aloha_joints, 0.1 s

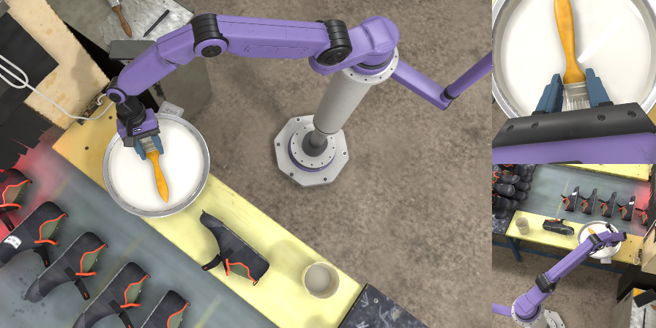R joints 32 10 61 68 32 58 64, 535 -319 91, 26 37 -89, 82 -57 0, 39. Camera 598 60 1108, -18 -14 -97, -60 80 -1
[0.558, 0.172, 1.073, 1.194, 0.558, 1.015, 1.113, 0.42]

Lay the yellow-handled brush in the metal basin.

[0.558, 0.173, 1.079, 1.194, 0.560, 1.008, 1.107, 0.36]
